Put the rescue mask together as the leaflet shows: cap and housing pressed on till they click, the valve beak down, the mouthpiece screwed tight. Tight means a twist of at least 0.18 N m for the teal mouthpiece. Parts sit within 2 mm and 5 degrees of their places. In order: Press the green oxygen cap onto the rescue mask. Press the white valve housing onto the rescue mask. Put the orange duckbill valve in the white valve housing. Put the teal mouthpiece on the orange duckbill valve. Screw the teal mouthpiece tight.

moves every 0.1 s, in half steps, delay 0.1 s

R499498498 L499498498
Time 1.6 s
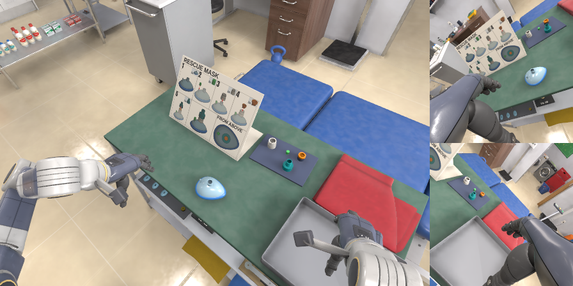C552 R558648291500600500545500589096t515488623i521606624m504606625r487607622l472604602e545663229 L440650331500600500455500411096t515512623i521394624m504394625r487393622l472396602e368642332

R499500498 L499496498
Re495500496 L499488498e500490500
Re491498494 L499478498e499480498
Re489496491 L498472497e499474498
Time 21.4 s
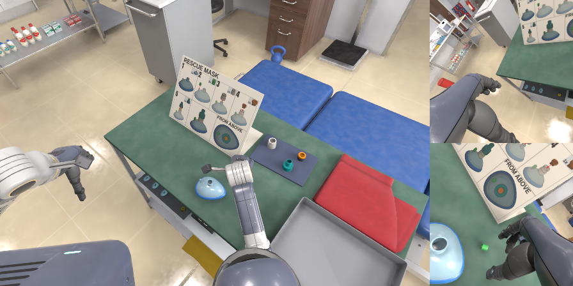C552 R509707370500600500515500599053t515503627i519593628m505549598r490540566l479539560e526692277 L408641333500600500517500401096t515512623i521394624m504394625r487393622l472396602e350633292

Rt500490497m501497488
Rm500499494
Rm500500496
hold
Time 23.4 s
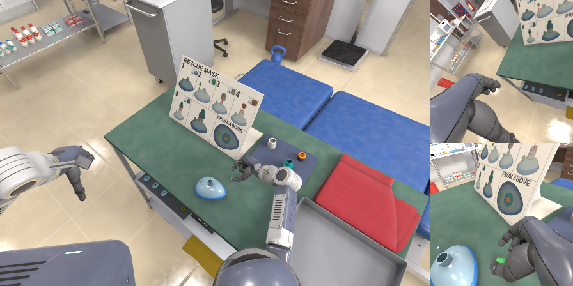C552 R508712375430571498497500600018t515524625i515569626m506544574r490540566l479539560e529692276 L408641333500600500517500401096t515512623i521394624m504394625r487393622l472396602e350633292

R499528498500498500500
R499528498
R500524497
R500518497
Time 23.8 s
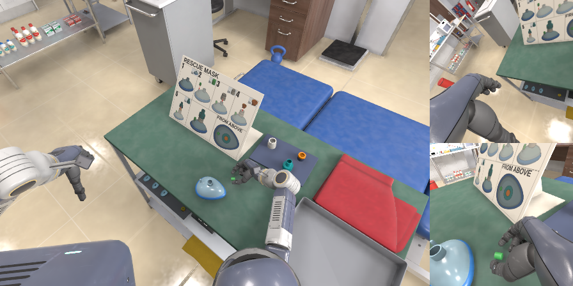C552 R508718375430571497496500600017t515524624i515569626m506543575r490540566l479539560e529692276 L408641333500600500517500401096t515512623i521394624m504394625r487393622l472396602e350633292

R500508497
hold
hold
Rt500505500i500494500
hold
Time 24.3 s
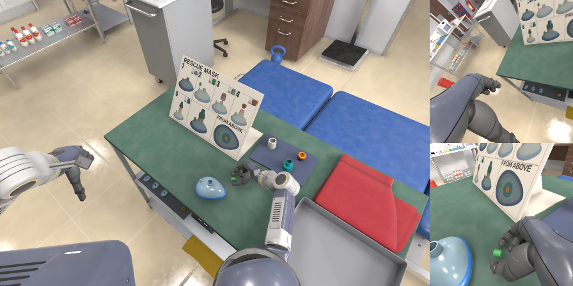C552 R508720375430571497496500600017t515525624i515569626m506543575r490540566l479539560e528692275 L408641333500600500517500401096t515512623i521394624m504394625r487393622l472396602e350633292

Rt500505500i500493500
Rt499505500i500493500
Ri500493500
Rt500504500i501493500
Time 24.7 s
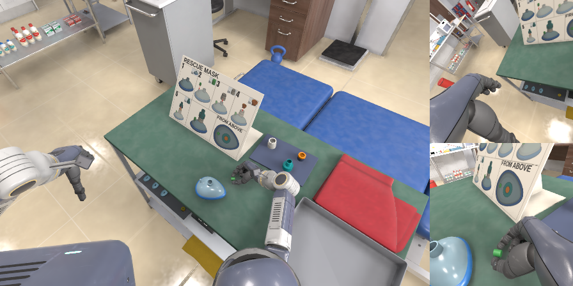C552 R508720375430571497496500600006t515531625i515561626m506543575r490540566l479539560e528692275 L408641333500600500517500401096t515512623i521394624m504394625r487393622l472396602e350633292

Rt500505500i501493500
Rt500503500
Rt500504498i501493497m500500499
Rt500508497i502489496m500500497r500500497l500500498
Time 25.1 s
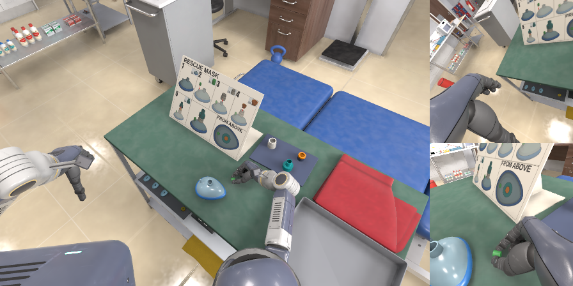C552 R508720375430571497496500600002t515533625i516557627m506543575r490540566l479539560e528692275 L408641333500600500517500401096t515512623i521394624m504394625r487393622l472396602e350633292

Rt501511496i502489495
Rt501513497m500500497r500500497l501500497
Rm500500497r500500497l501501497
Ri501491497m500500497r500500497
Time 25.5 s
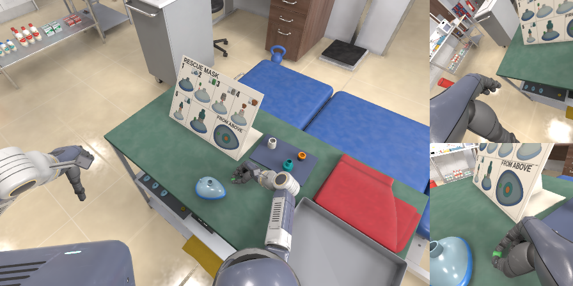C552 R508720375430571497496500600001t515533624i517555625m506543571r490540563l479539557e528692275 L408641333500600500517500401096t515512623i521394624m504394625r487393622l472396602e350633292

Rm500500497r500500497l500500498
R500500500i501490497m500500497r500500497l500500498
Rt501512496i502488496m500500497l500500498
R499496498502502499500m500500497r500501497l500501498
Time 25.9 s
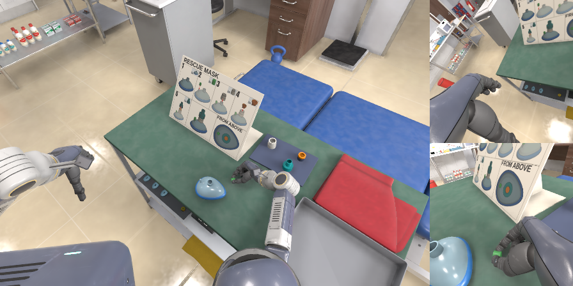C552 R508720375430571497496500600001t516534625i516555626m506544567r490540560l479540554e528692275 L408641333500600500517500401096t515512623i521394624m504394625r487393622l472396602e350633292

R499480498501504494500m500500497l500501498
R498468497500510483500m500500497
R495470496498524462500m500501498r500501499
R489476495494534447500l500501499
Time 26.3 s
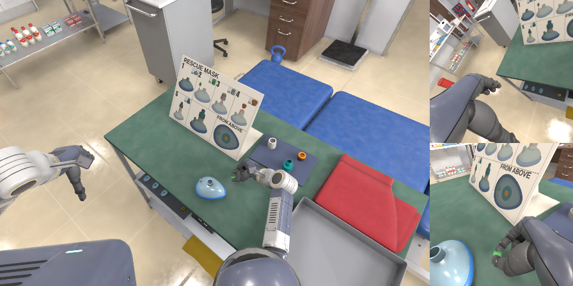C552 R508716375437578501503501600001t515534624i516555626m506544564r490541557l478541552e527693274 L408641333500600500517500401096t515512623i521394624m504394625r487393622l472396602e350633292

R488478496491538440500e493500500
R487480499488540438500t502512496m500501499r499501499e510492527
R488484504482542437500
R485490506475544437500
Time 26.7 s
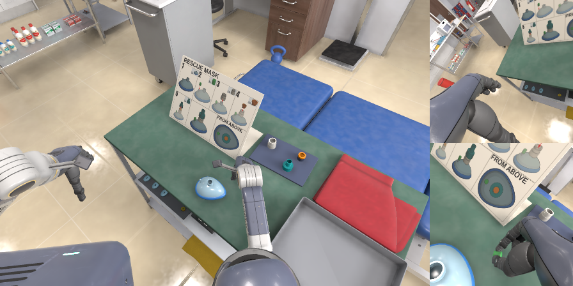C552 R507713375479598506532502595001t515534624i516555626m506545563r490542556l478542551e525693274 L408641333500600500517500401096t515512623i521394624m504394625r487393622l472396602e350633292

R484498509470544438500
R485504510466544438500
R489508508465540447500
R492508506465536458500
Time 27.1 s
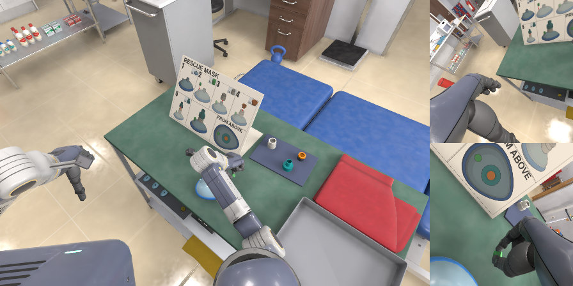C552 R506713376522596482562501579001t515534624i516555626m506546563r490542556l478542551e524684298 L408641333500600500517500401096t515512623i521394624m504394625r487393622l472396602e350633292

R496510505466532466500
R498508504470526472500
R500510503475520479500
R500510503477518482500
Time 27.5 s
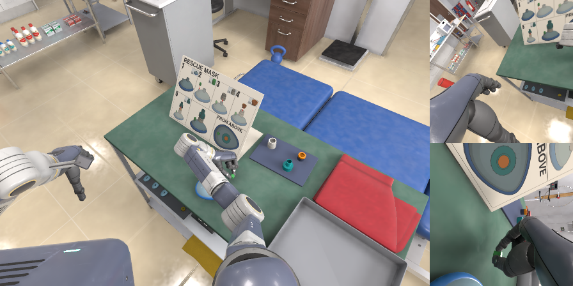C552 R505715376537581454578500563001t515534624i516555626m506546563r490542556l478542551e511671316 L408641333500600500517500401096t515512623i521394624m504394625r487393622l472396602e350633292

R500508500481516487500
R500508500486512490500
R503506498490508493500
R504500495
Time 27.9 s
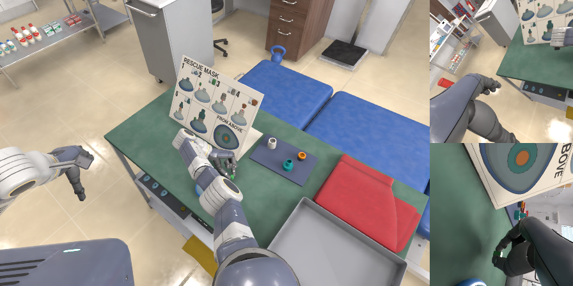C552 R505717377538569439584500554001t515534624i516555626m506546563r490542556l478542551e496659324 L407641333500600500517500401096t515512623i521394624m504394625r487393622l472396602e350633292

hold
hold
hold
hold
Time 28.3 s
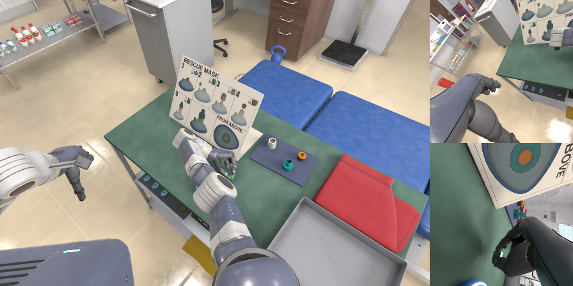C552 R505717376538569438585500553001t515534624i516555626m506546563r490542556l478542551e492655325 L408641333500600500517500401096t515512623i521394624m504394625r487393622l472396602e350633292

hold
hold
R503498493
hold
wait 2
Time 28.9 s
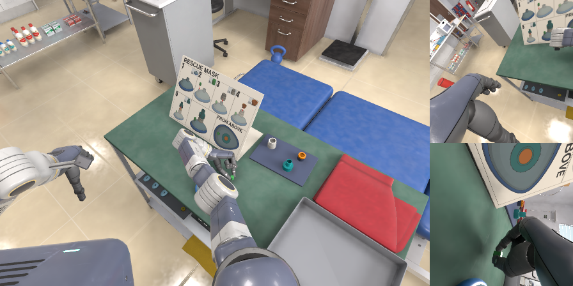C552 R505717376539568438585500553001t515534624i516555626m506546563r490542556l478542551e493656325 L407641333500600500517500401096t515512623i521394624m504394625r487393622l472396602e350633292

R502504496
R502510496
R503510493t503512497r500501500
R503506493
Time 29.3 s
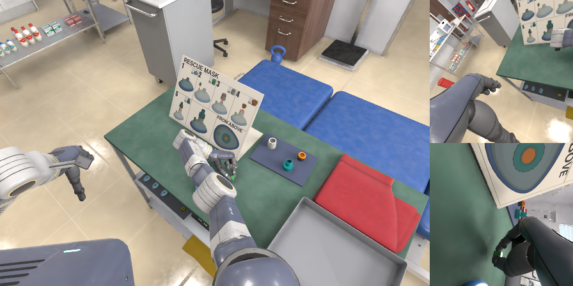C552 R505718376538568438585500553001t515534624i516555626m506546563r490542556l478542551e491655325 L408641333500600500517500401096t515512623i521394624m504394625r487393622l472396602e350633292

R503504493
R504500495
hold
hold
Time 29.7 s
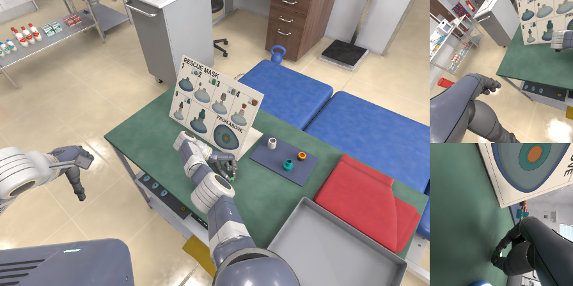C552 R505720376538568438585500553001t517534625i516555626m506546563r490543556l478542551e491655325 L408641333500600500517500401096t515512623i521394624m504394625r487393622l472396602e350633292

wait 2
Rt501506498i501494498
R501496494t499500500i500499500
Rt500498500i500502500
Rt500498500i500503500
Rt501497500i500504500
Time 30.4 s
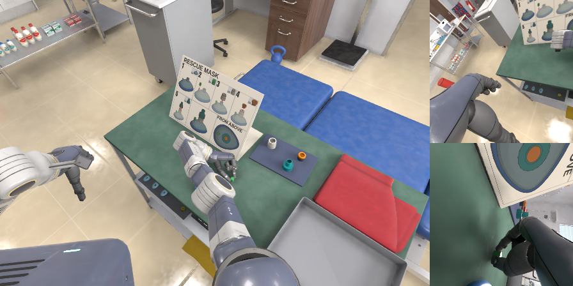C552 R505720376539569438585500553004t516532625i516556626m506546563r490543556l478542551e491655325 L407641333500600500517500401096t515512623i521394624m504394625r487393622l472396602e350633292

Rt500493499i499510499m500500502r500499502l500499501
Rt499486499i499516499m500498506r500499504l500500503
Rt499490500m500499504l500499504
Rt499494500m500499507r500499506l501497504
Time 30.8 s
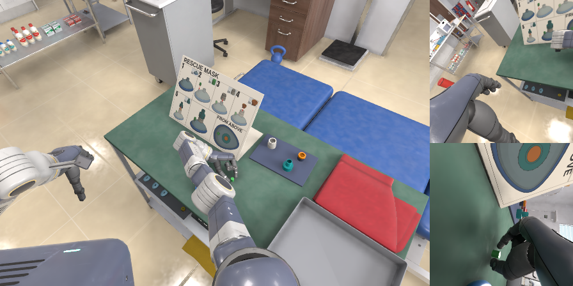C552 R505720376539569438585500553015t516525624i516566625m506545565r490542558l478541552e491655325 L407641333500600500517500401096t515512623i521394624m504394625r487393622l472396602e350633292

Rm500500506r500499505l501498505
Rr500499505
Rm500500503r500500502
R502496496m500500502r500500502l500500502
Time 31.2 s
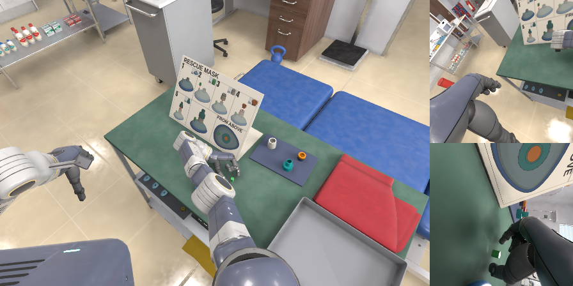C552 R505720376539569438585500553025t515519624i515574625m506544572r490541564l478539558e491655325 L407641333500600500517500401096t515512623i521394624m504394625r487393622l472396602e350633292

hold
hold
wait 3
R502488499
R500470500
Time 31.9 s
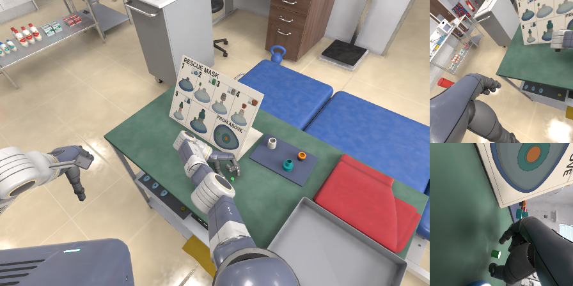C552 R505719376539568438585500553025t515519624i515574625m506544574r490541566l478539560e491655325 L407641333500600500517500401096t515512623i521394624m504394625r487393622l472396602e350633292

R495454506
R492454513
R494470509
R497488500
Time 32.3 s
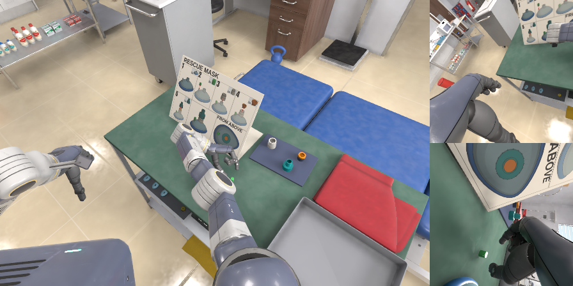C552 R504711379538569438585500553025t515519624i515574625m506544574r490541566l478539560e491653326 L408641333500600500517500401096t515512623i521394624m504394625r487393622l472396602e350633292

hold
hold
hold
hold
R503492493502496503500
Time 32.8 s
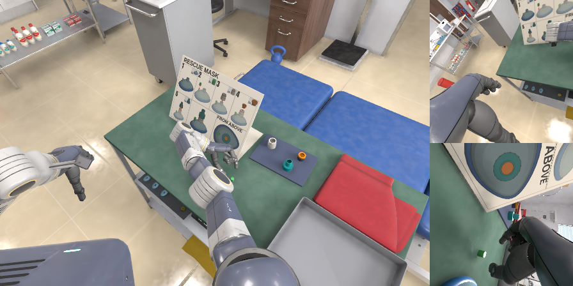C552 R504710379538569438585500553025t515519624i515574625m506544574r490541566l478539560e490651327 L408641333500600500517500401096t515512623i521394624m504394625r487393622l472396602e350633292

R506488491505492507500
R508486487507490510500
R508482487509484513500
R508480487512480516500
